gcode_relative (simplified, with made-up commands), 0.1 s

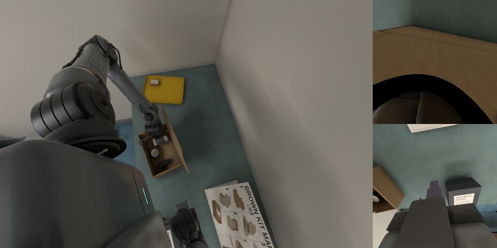R 126 -61 932, 1 0 -100, -10 -99 0, 0. L 136 332 823, 0 -1 -100, 1 -100 1, 40. Base. Head 66 69. Camera 183 51 1701, 15 33 -93, 91 -41 0

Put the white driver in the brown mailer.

T1 G91 G1 X0.0 Y0.0 Z0.0 A0.0 B0.0 C0.0 S0.3
T2 G91 G1 X0.0 Y0.0 Z-0.5 A0.0 B0.0 C0.0 S36.8
